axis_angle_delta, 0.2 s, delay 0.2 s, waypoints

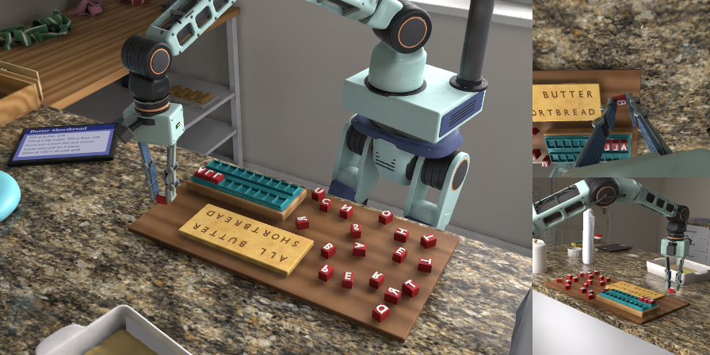R 661 -116 86, 1 -1 -100, 46 -89 1, 23. Base. Camera 1244 753 785, -59 -59 -55, -70 72 -2

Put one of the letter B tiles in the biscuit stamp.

position: -5.2 1.4 2.2; rotation: 0.01 0.03 1.00 22.7; gripper: 1.7
base: 0.0 0.0 0.0
